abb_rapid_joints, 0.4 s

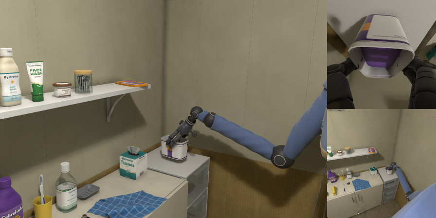R joints 24 5 4 88 -10 -77 -77, 977 -333 126, 56 -6 -82, 12 99 1, 96, tips 0 -63 177, 15 56 178, -15 56 178. Torso joints 929. Camera 170 1171 717, 50 -84 -22, -86 -52 2
MoveAbsJ [23.9,5.4,4.0,88.0,-10.4,-77.3,-76.8], vmax, fine, tool0;
g_MoveTo 96.1;
Set_thumb [0.0,-62.8,176.7];
Set_index [15.2,55.5,178.0];
Set_middle [-15.2,56.1,178.3];
Set_torso [928.9];

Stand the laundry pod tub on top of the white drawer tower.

MoveAbsJ [23.6,5.5,3.9,87.9,-10.4,-76.8,-76.7], vmax, fine, tool0;
g_MoveTo 81.2;
Set_thumb [0.0,-44.7,176.3];
Set_index [15.2,39.6,177.0];
Set_middle [-15.2,39.3,177.2];
